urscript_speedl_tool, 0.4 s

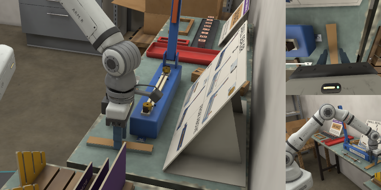R -37 567 810, -1 100 1, -18 1 -98, 39. Base. Camera 592, 2 47 88, 100 -4 0

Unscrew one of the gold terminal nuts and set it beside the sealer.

speedl(in_tool([0.029, -0.054, -0.173, 0.00, 0.01, -0.39]), a=5)
rq_move(171)
set_base([0.000, 0.000, 0.000])
